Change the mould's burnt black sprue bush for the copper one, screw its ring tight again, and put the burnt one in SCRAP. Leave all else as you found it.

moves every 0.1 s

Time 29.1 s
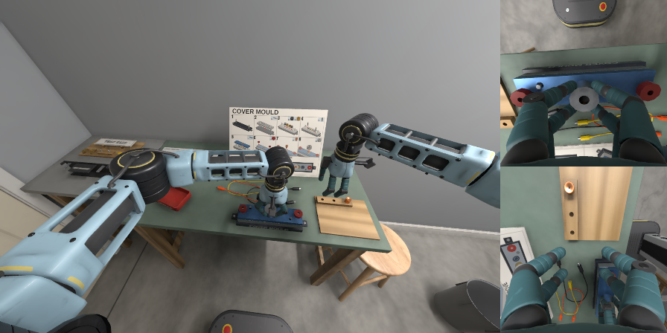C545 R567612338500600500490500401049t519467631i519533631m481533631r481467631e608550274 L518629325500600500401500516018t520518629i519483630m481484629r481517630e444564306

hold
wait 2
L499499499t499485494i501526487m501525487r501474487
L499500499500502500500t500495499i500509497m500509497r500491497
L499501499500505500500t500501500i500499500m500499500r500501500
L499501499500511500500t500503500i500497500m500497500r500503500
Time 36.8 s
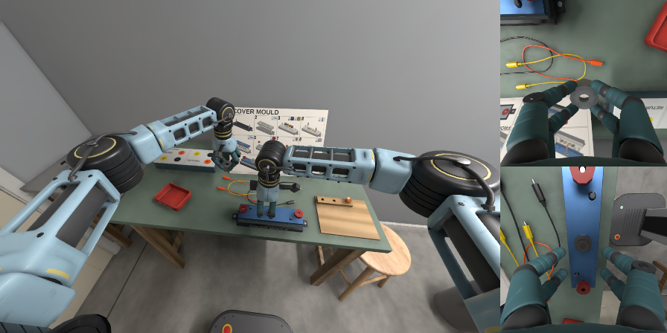C545 R513624325500600500490500401049t519467631i519533631m481533631r481467631e580555292 L477615367500600500401500514017t520517629i519484630m481485629r481517630e431557306

Li502533481m502529483r501466479
Li502533481m502529483r502466479
Li502533480m502529483r502466479
Li502533481m502529483r502466479
R501500499 L501499498i502533481m502529483r502466479
Li502533481m502529483r502466479
L502499498i502533480m502529483r502466479
Li502533480m502529483r502466479
Li502533480m502529483r502466479
R501499499 Li502533480m502529483r502466479
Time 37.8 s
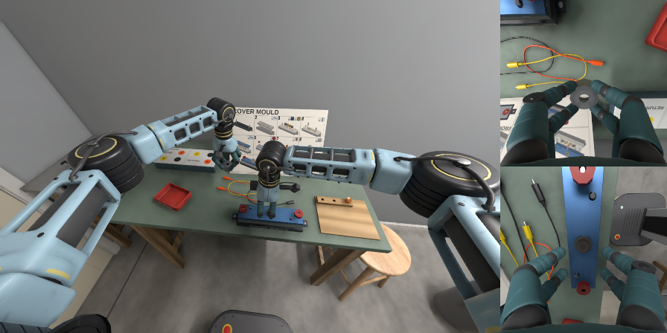C545 R513624325500600500490500401049t519467631i519533631m481533631r481467631e580555292 L478615367500600500401500514017t520517629i519484630m481485629r481517630e432557306

Li502533480m502529483r502466479
Li502533480m502529483r502466479
R500503499t500512500i500488500m500488500r500512500 Li502533480m502529482r502466478
R500510499 Li502533480m502529482r502466478
R500515499t500512500i500488500m500488500r500512500 Li502533480m502529483r502466479
R501516499t500512500i500487500m500487500r500513500 Li502533480m502529483r502466479
R501513499 Li502533480m502529483r502466479
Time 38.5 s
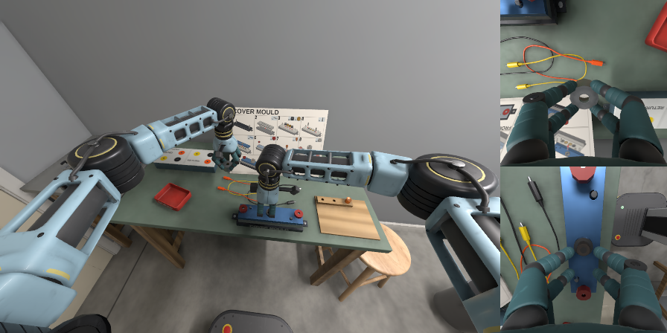C545 R513628326500600500490500401023t519481631i519520631m481520631r481480631e580556292 L478615367500600500401500514017t520517629i519484630m481485629r481517630e432557306

R500508499t500508497i500487496m500487496r500513496 Li502533480m502529483r502466479
Rt500517491i500473486m500474486r500526486 Li502533480m502529483r502466479
Rt500527484i500460473m500463474r500537474 Li502533480m503529483r502466479
Rt500528483i500459470m500468475r500532475 Li503533480m503529483r502466479
Rt500528484m500471478r500529478 Lt497482492i503533480m503529483r502466479
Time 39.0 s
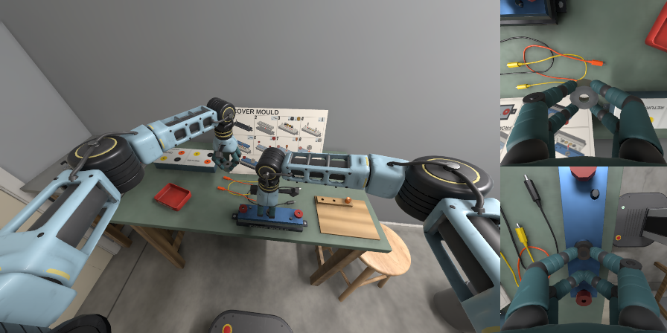C545 R513630326500600500490500401013t519486630i519515631m481505626r481495626e579557292 L478615367500600500401500514017t520517629i519484630m481485629r481517630e432557306

Li503533480m503529483r503466478
R500500499 Li503533480m503529483r503466478
Li503533480m503529483r503466479
Li503533480m503529483r503466479
Li503533480m503529483r503466479
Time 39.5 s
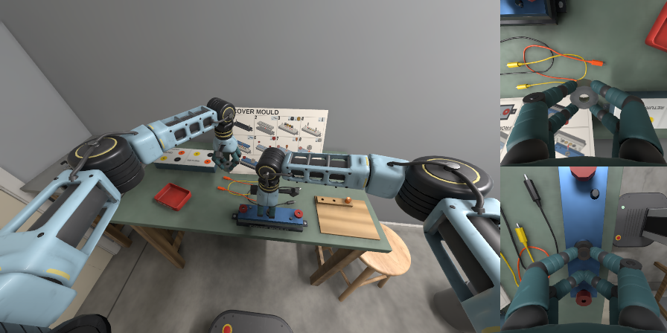C545 R513630326500600500490500401013t519486629i519515631m481505626r481495626e580557292 L478615367500600500401500514017t519517629i519484630m481485629r481516629e432557306

Li503533480m503529483r503466479
Li503533480m503529483r503466479
R500495499 Li503533480m503529483r503466479
R500486499 Li503533480m503529483r503466479
R502475499t500525487i500461474m500473481r500527481 Li503533480m503529483r503466479
R506464499t500526486i500460472m500472480r500528480 Li503533481m503529483r503466479
R519463498t500527485i500459470m500471478r500529478 Li503533481m503529483r503466479
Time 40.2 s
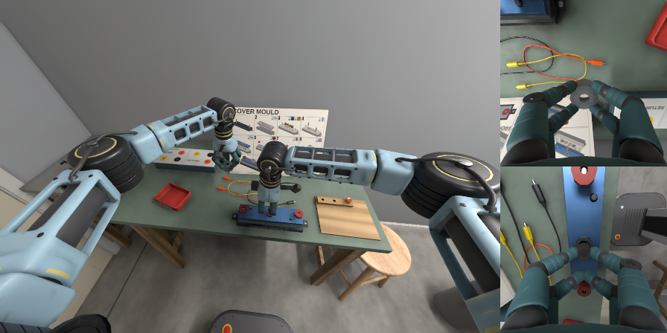C545 R514623325500600500490500401013t519486629i519515631m481505627r481495627e581555291 L478615367500600500401500514017t519517629i519484630m481485629r481516629e432557305

R539472497 Li503533480m503529482r503466478
R557484496500500500500 Li503533480m503529483r503466479
R570493496 Li503533480m503529483r503466479
R576497495 Li503533480m503529483r503466479
R578499495 Li503533480m503529482r503466478
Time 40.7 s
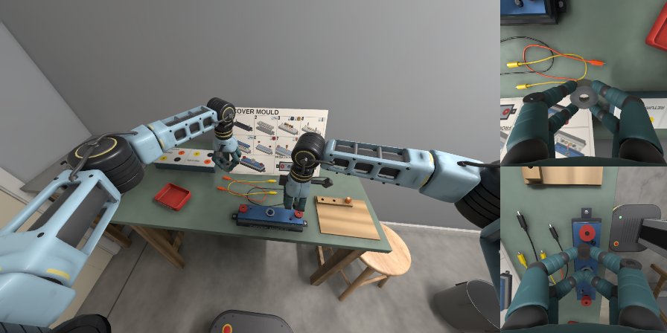C545 R536618325499600500490500401012t519486629i519515631m481505627r481495627e597552283 L478615367500600500401500514017t519517629i519484630m481485629r481516629e431557306

R578499495e547499460 L499498498i503533480m503529482r503466478
R578499495e542497458 Li503533480m503529482r503466478
R578500495 Li503533480m503529483r503466479
R578500495 Li503533480m503529483r503467479
R576502495 Li503533480m503529483r503467479
